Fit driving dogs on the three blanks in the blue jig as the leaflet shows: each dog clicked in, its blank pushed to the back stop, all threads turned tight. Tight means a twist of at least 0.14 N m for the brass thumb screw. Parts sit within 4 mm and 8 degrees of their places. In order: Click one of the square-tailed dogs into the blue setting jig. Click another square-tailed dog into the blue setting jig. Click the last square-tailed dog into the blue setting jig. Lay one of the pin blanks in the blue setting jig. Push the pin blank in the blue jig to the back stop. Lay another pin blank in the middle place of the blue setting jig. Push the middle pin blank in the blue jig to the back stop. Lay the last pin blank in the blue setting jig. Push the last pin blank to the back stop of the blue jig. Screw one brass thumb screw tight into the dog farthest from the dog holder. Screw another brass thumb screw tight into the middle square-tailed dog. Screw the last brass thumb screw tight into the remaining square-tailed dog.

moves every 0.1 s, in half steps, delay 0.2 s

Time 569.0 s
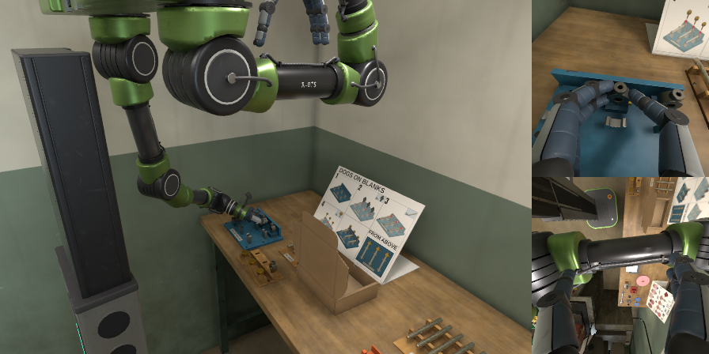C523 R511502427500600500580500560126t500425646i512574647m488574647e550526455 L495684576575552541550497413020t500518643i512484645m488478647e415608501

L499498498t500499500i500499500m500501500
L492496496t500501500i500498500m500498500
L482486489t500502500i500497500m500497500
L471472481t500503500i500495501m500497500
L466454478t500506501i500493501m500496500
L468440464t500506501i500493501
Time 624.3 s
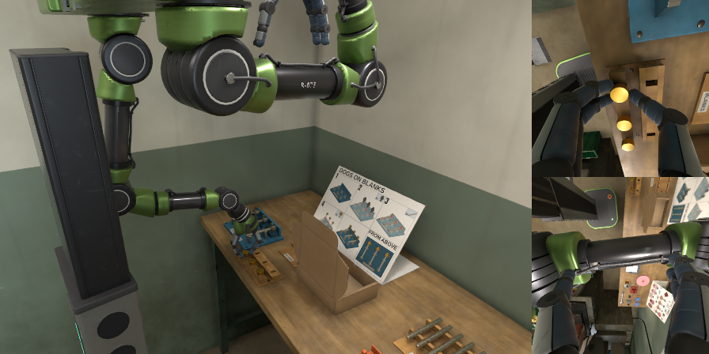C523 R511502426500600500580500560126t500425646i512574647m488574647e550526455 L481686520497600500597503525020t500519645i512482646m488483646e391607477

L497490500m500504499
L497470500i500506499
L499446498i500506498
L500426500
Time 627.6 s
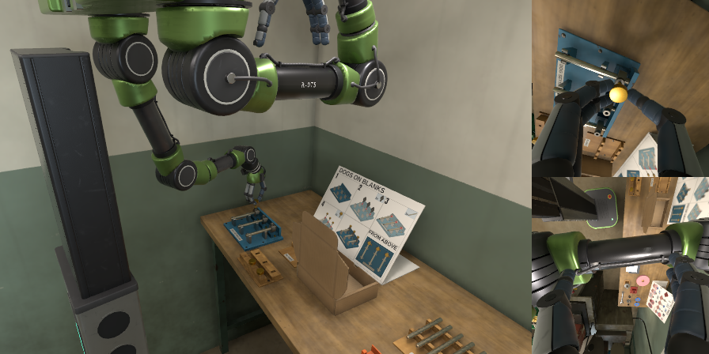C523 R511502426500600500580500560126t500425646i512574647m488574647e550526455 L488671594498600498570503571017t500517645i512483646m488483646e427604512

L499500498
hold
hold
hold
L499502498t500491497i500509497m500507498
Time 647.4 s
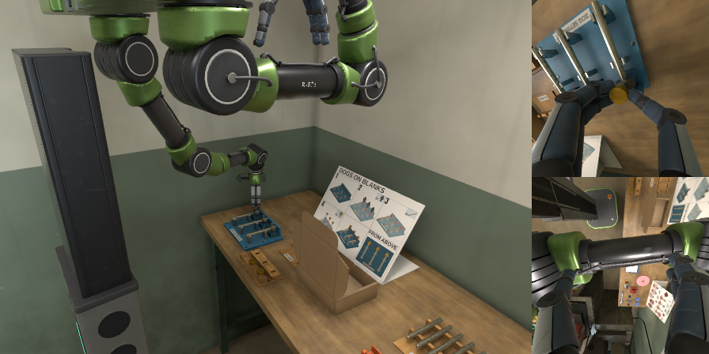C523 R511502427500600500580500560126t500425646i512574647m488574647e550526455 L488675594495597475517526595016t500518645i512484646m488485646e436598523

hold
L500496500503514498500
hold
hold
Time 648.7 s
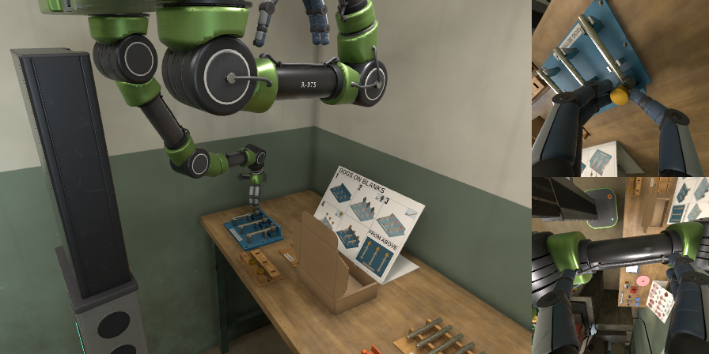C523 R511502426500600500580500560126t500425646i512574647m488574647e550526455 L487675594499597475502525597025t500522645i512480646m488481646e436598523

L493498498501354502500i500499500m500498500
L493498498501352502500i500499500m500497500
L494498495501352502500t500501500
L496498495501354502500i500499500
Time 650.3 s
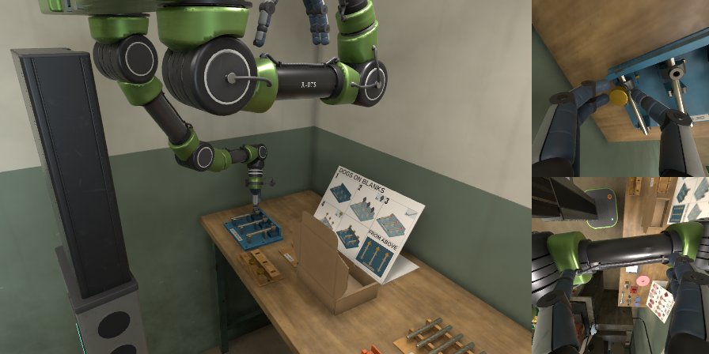C523 R511502426500600500580500560126t500425646i512574647m488574647e550526455 L488675593498597525508525403029t500524645i512478646m488477647e439595528

L503496500499354498500
L503498500499354498500
L501498502499354498500
L501498502502354499500
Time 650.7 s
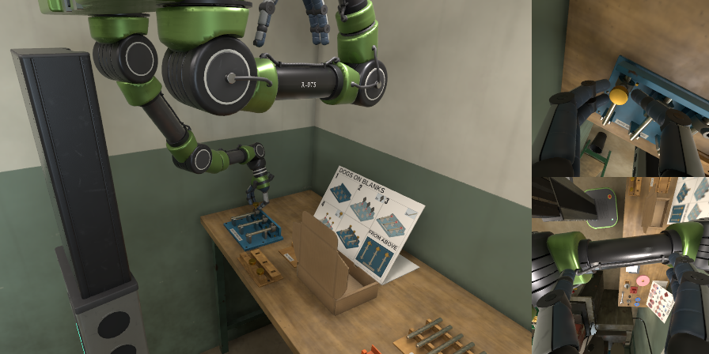C523 R511502426500600500580500560126t500425646i512574647m488574647e550526455 L488675593479597512583525450029t500524645i512478646m488477647e437597526

L500498503502354499500
L500498503502356499500
L500498503503372498500
L500498503503396498500
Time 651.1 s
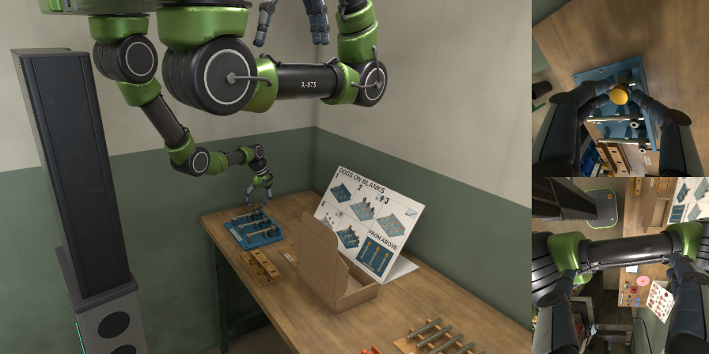C523 R511502426500600500580500560126t500425646i512574647m488574647e550526455 L488675594475597495595525519029t500524645i512478646m488477647e436598524

L500498500503432498500
hold
hold
hold
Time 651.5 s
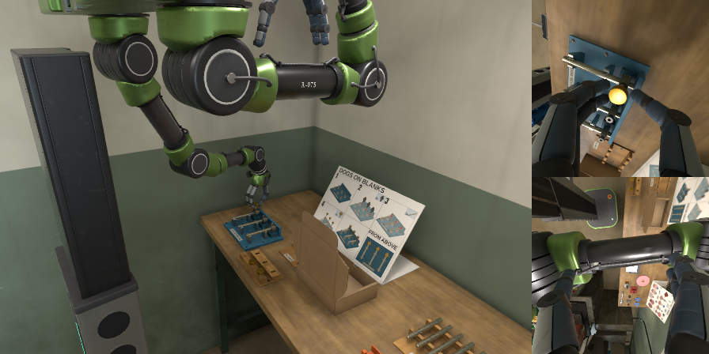C523 R511502426500600500580500560126t500425646i512574647m488574647e550526455 L488675594483597484569523568029t500524645i512478646m488477647e435599522

L499498498
hold
Lt500496500i500505500m500505500
hold
Lt500496500m500505500
L498498497500502500500t500496500i500505500m500505500
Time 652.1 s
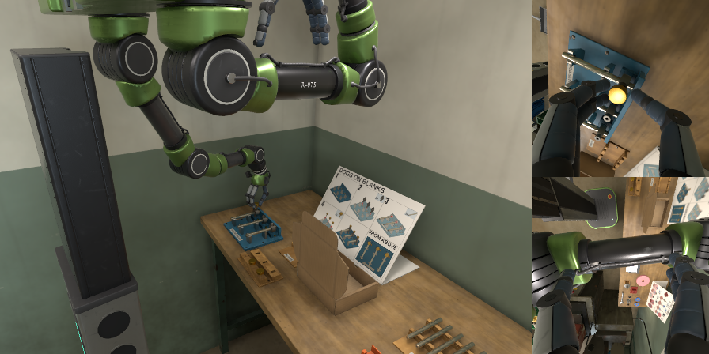C523 R511502426500600500580500560126t500425646i512574647m488574647e550526455 L488675594483597484568523569028t500523645i512478646m488478647e435599522

L498498497500510500500t500496500i500499500
L500498497500520500500t500497499i500503499m500503499
L499498496498548501500t500492496i500507497m500506497
L501498494498588501500t500488495i500510496m500509496
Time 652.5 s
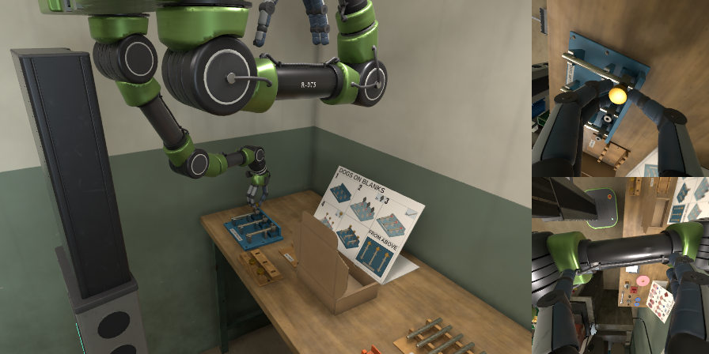C523 R511502426500600500580500560126t500425646i512574647m488574647e550526455 L488675594483597484570523568019t500519646i512482647m488483647e435599522

L501498492500622500500t500491497i500507498m500507498
L501496492499640498500t500490496i500507498m500507498
L501496492500648497500t500488496i500508498m500508498
L498496491499650498500t500487495i500509497m500509497
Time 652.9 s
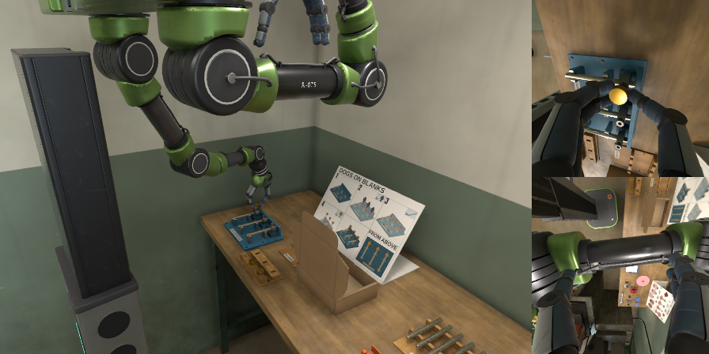C523 R512502427500600500580500560126t500425646i512574647m488574647e550526455 L488675594476597494594525524017t500518645i512484646m488484646e435598524

L498496491499650498500t500486495i500510497
L497496492499650498500
L495496494499650498500
L495496494497650500500
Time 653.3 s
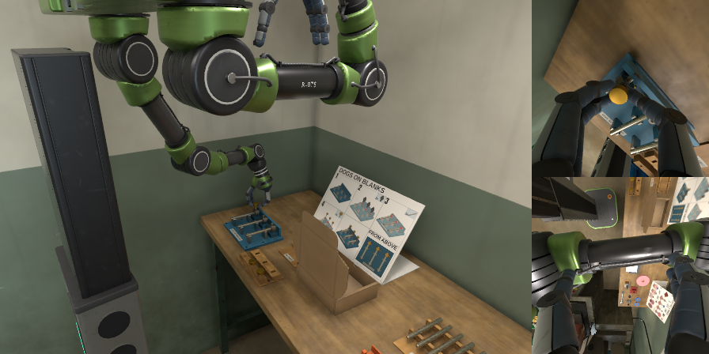C523 R511502426500600500580500560126t500425646i512574647m488574647e550526455 L488675593478597512585525454016t500518645i512484646m488485646e436597525

L494496495497650500500
L494496495497650500500
L493496498498650501500
L494496499498650501500
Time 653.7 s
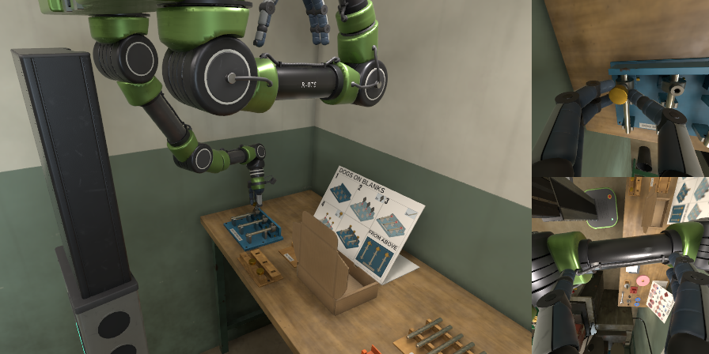C523 R511502426500600500580500560126t500425646i512574647m488574647e550526455 L488675593495597524520525405016t500517645i512484646m488485646e438595527

L494496499498650501500
L496496501498650501500
L496496501500650503500
L497496502501650502500
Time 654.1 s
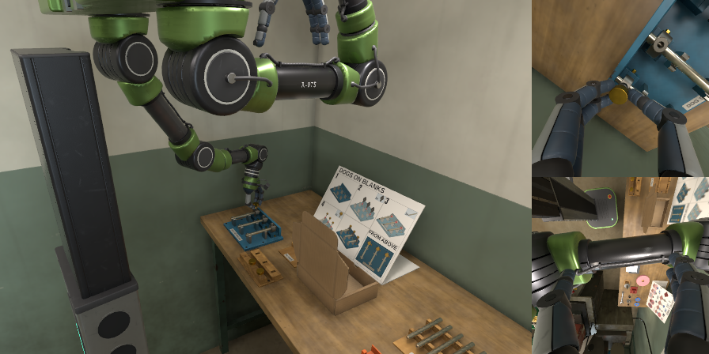C523 R511502426500600500580500560126t500425646i512574647m488574647e550526455 L487675593515597519441525423016t500518645i512484646m488485646e439595528

L497496502501650502500
L500496503501652502500
L500496503503652500500
L502496503503652500500
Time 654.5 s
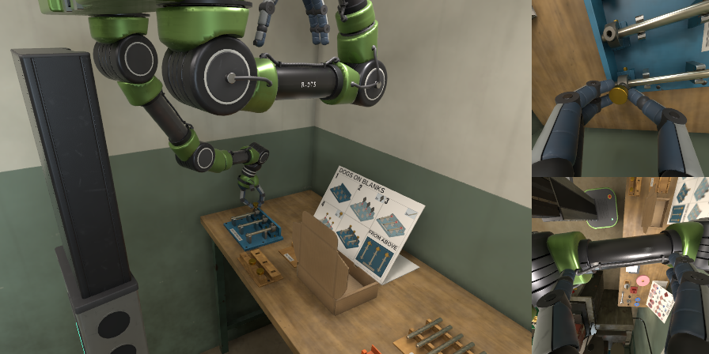C523 R511502427500600500580500560126t500425646i512574647m488574647e550526455 L487675594525597498403525504016t500517645i512484646m488485646e439595526

L504496502503652500500
L504496502503650500500
L504496499503650498500
L506496498503650498500
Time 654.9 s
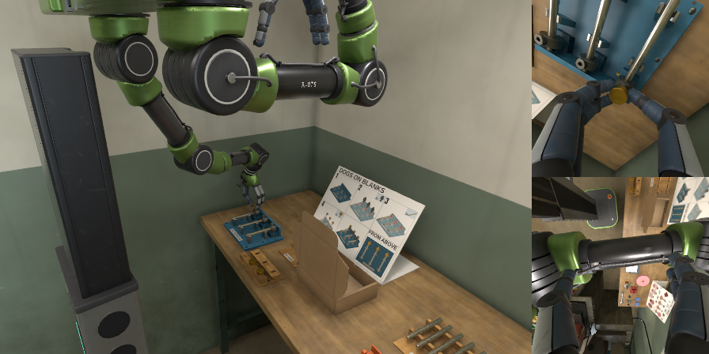C523 R511502427500600500580500560126t500425646i512574647m488574647e550526455 L487675594514597480440525576016t500518645i512484646m488485646e438597524

L506496498503640498500
L505498496503622498500
L503496498502590496500
L502496499502552496500
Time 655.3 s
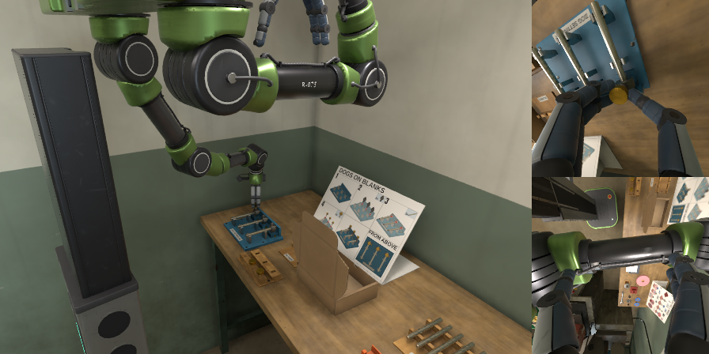C523 R511502427500600500580500560126t500425646i512574647m488574647e550526455 L488675594494597475516525595016t500518645i512484646m488485646e436598523

hold
hold
hold
hold
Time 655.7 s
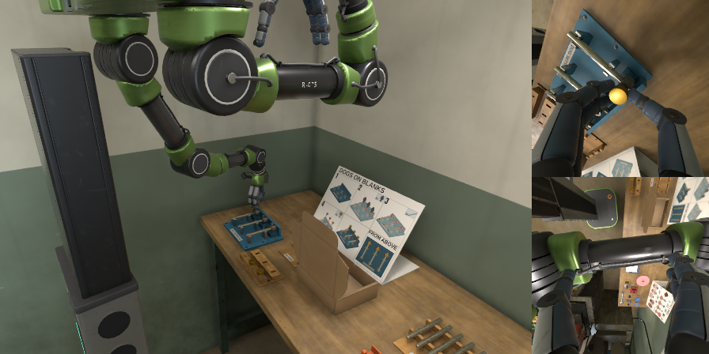C523 R511502426500600500580500560126t500425646i512574647m488574647e550526455 L488675594488597479545524586016t500518645i512484646m488485646e436598523

Lt500490496i500507497m500507497
L499496498500494497500t500496499i500502499m500502499
L499496498500470497500t500501500i500499500m500499500
L497496500502438499500t500502500i500498500m500498500
L496498498500402500500t500503500i500497500m500497500
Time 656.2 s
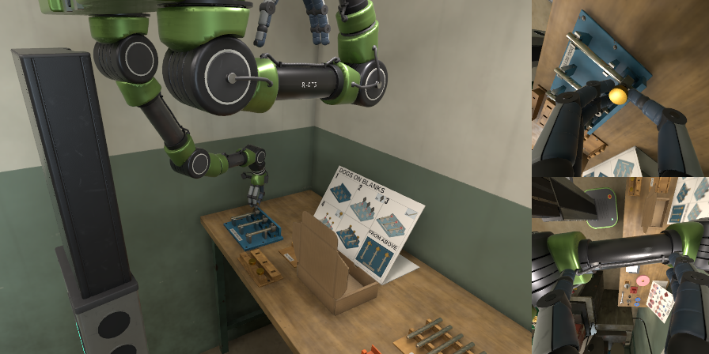C523 R512502426500600500580500560126t500425646i512574647m488574647e550526455 L488675594488597479545524586017t500518645i512484646m488484646e436598522

L494498499500376500500t500503500i500496500m500497500
L493498498502360499500
L493498498503354500500t500502500
L495498496501352502500t500501500i500498500m500498500
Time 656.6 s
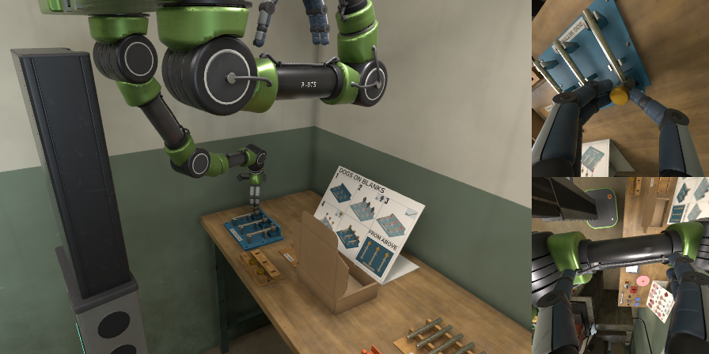C523 R511502426500600500580500560126t500425646i512574647m488574647e550526455 L487675594499597475501525597024t500522645i512481646m488481646e436598523

L495498496501350502500m500498500
L496498495501350502500m500498500
L495498494501350502500
L495498494500352500500m500499500
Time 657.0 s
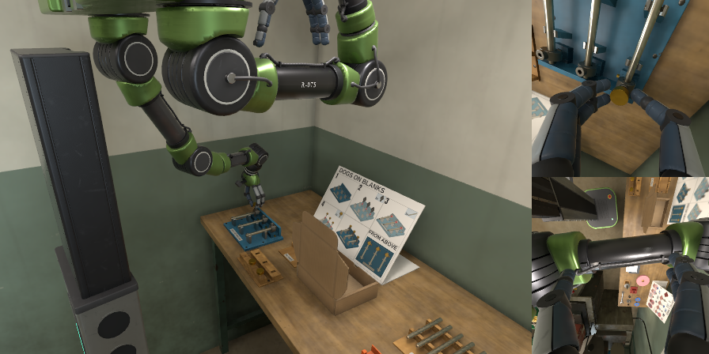C523 R511502426500600500580500560126t500425646i512574647m488574647e550526455 L487675593520597486422524557028t500523645i512478646m488479646e438597525

L497498492498352501500
L498498494498352501500
L500496493498354501500
L498498494498370501500
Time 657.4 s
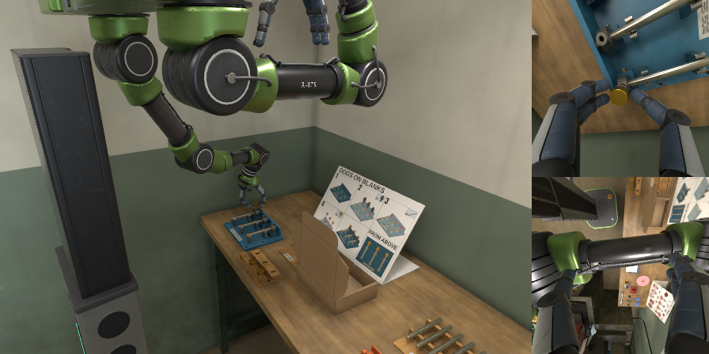C523 R511502426500600500580500560126t500425646i512574647m488574647e550526455 L487675593524597506406525478028t500523645i512478646m488478647e440595527

L498498494498394501500
L499498496498430501500
hold
hold
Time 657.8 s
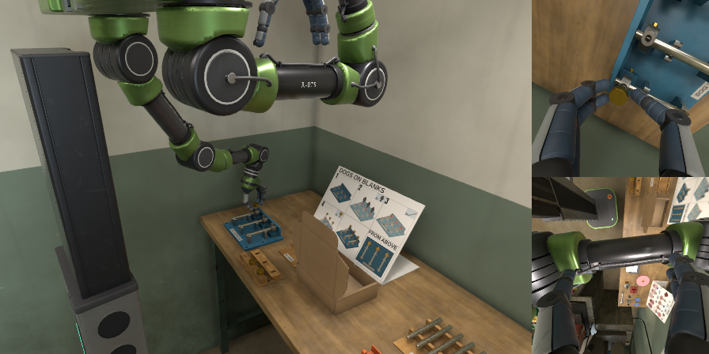C523 R511502426500600500580500560126t500425646i512574647m488574647e550526455 L487675593514597520443524422029t500523645i512478646m488477647e440594528

hold
hold
hold
hold
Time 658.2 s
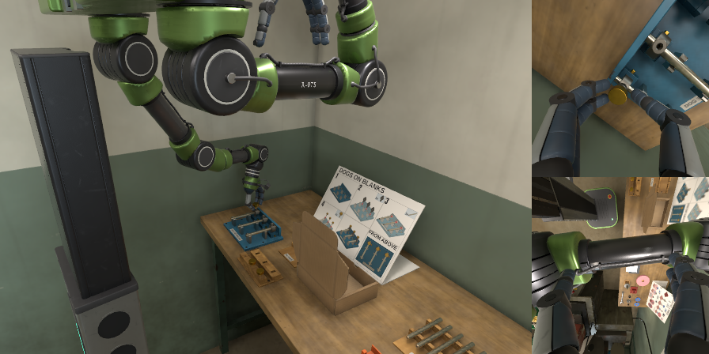C523 R511502426500600500580500560126t500425646i512574647m488574647e550526455 L487675593512597520451524416029t500523645i512478646m488477647e440594528

hold
L498496497
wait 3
Lt500496500i500504500m500504500
Lm500505500
L499498498500502500500t500496500i500504500m500505500
L499498498500504500500t500496500i500504500m500505500
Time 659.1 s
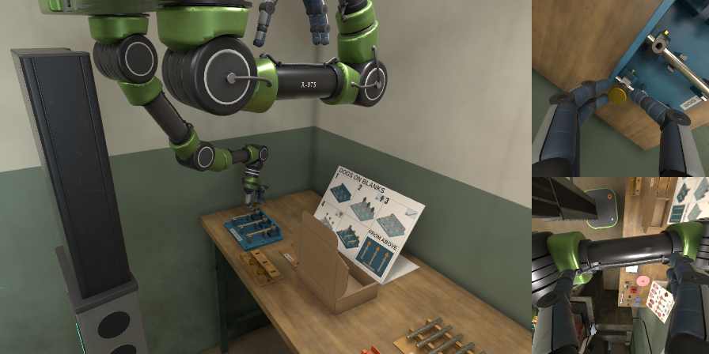C523 R511502426500600500580500560126t500425646i512574647m488574647e550526455 L487675593512597520451524416027t500523645i512478646m488478647e439594528

L499498498500514500500t500498500i500502500m500501500
L498498497500530500500t500493497i500506498m500507498
L497498500500568500500t500485493i500511495m500512495
L496498501502606499500t500482491i500514494m500516493
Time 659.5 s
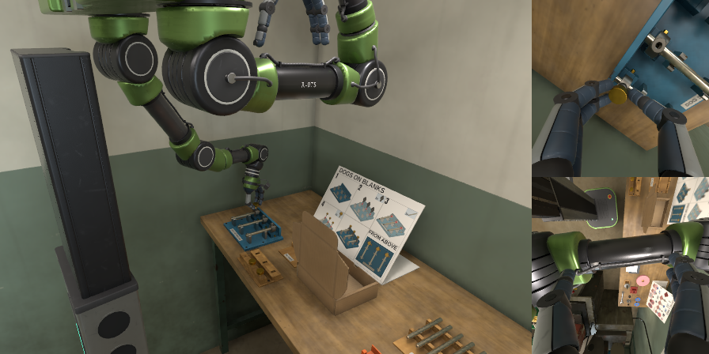C523 R511502426500600500580500560126t500425646i512574647m488574647e550526455 L487675593512597520448523418020t500519645i512482647m488481647e440594528

L495498504500634500500t500483492i500513495m500515494
L496496505500646500500t500480490i500515494m500517493
L498496504501650502500t500477489i500517493m500519492
L499494506501652502500t500475487i500518492m500521491
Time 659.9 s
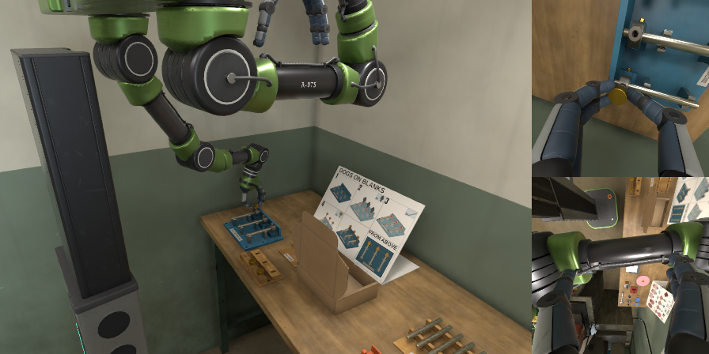C523 R511502426500600500580500560126t500425646i512574647m488574647e550526455 L487675593523597509411524462016t500517644i512484645m488483646e440595527

L501494504501652502500
L504494505503652500500i500517493
L505494504503652500500
L506494501503650500500
